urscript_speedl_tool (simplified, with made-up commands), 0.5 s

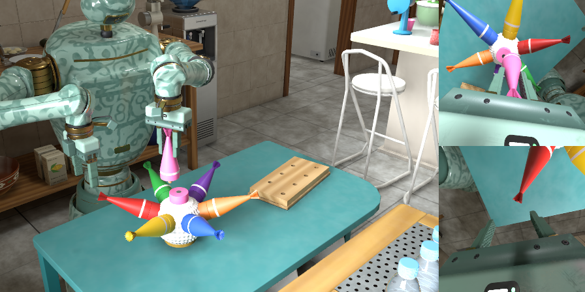R -350 602 1101, 0 100 1, 67 1 -75, 75. L -129 534 1119, -2 100 0, -91 -2 42, 31. Base. Camera 803, 0 42 91, 100 0 0

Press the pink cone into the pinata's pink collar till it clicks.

right: speedl(in_tool([0.000, 0.000, 0.000, 0.00, 0.00, 0.00]), a=5)
right: rq_move(82)
left: speedl(in_tool([-0.003, -0.040, 0.029, 0.00, -0.02, 0.00]), a=5)
left: rq_move(189)
set_base([0.000, 0.000, 0.000])
